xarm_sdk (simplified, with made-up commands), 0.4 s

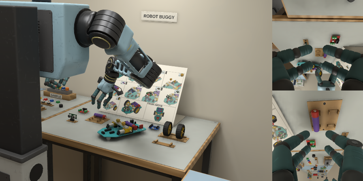R 483 53 82, 1 41 -91, -100 5 1, 31, tips 19 -23 131, 19 24 131, -19 23 131, -19 -23 131. L 439 259 131, 0 -41 -91, 100 0 0, 16, tips 19 16 109, 19 -16 109, -19 -16 109, -19 16 109. Base. Camera -739 -737 534, 87 42 -25, 45 -89 4
right.set_servo_cartesian([482.8, 53.4, 81.9, 179.6, 24.1, -92.8])
right.set_gripper_position(233)
right.move_thumb(18.5, -23.2, 131.3)
right.move_index(18.6, 23.6, 131.2)
right.move_middle(-18.6, 23.3, 130.9)
right.move_ring(-18.6, -23.3, 130.9)
left.set_servo_cartesian([439.2, 258.9, 131.0, -179.9, 24.0, 89.9])
left.set_gripper_position(125)
left.move_thumb(18.6, 16.2, 108.8)
left.move_index(18.6, -16.4, 109.0)
left.move_middle(-18.6, -16.4, 108.8)
left.move_ring(-18.6, 16.4, 108.6)
base.move(0.0, 0.0, 0.0)

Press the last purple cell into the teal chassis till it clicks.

right.set_servo_cartesian([487.4, 69.1, 59.4, 180.0, 24.3, -90.4])
right.set_gripper_position(231)
right.move_thumb(18.1, -23.2, 131.6)
right.move_index(18.6, 23.4, 131.2)
right.move_middle(-18.6, 22.8, 131.3)
right.move_ring(-18.6, -22.7, 131.2)
left.set_servo_cartesian([439.0, 258.5, 131.1, -179.9, 24.0, 89.9])
left.set_gripper_position(126)
left.move_thumb(18.6, 17.0, 109.0)
left.move_index(18.6, -16.9, 108.8)
left.move_middle(-18.6, -17.0, 108.7)
left.move_ring(-18.6, 17.2, 108.3)
base.move(-0.2, 0.0, 0.0)
